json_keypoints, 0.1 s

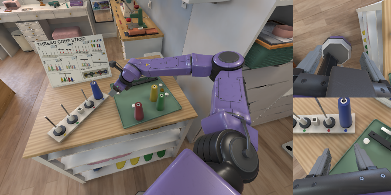R 596 -260 151, 54 30 -78, 49 -87 1, 56. L 427 278 228, 0 0 -100, 56 -83 0, 94. Base. Camera 109 -53 641, 50 -45 -74, -67 -74 0
{"right": {"points": [530.5, -295.4, 245.3, 577.3, -226.4, 151.0, 614.3, -292.8, 151.5]}, "left": {"points": [426.9, 277.8, 347.7, 459.2, 231.0, 227.6, 394.9, 325.1, 227.8]}, "base": [0.0, 0.0, 0.000]}

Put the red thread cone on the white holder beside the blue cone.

{"right": {"points": [474.7, -323.0, 243.5, 513.2, -249.4, 149.0, 556.9, -311.5, 148.9]}, "left": {"points": [426.7, 277.5, 347.8, 459.1, 230.9, 227.7, 394.8, 325.0, 227.9]}, "base": [0.1, 0.0, 0.000]}
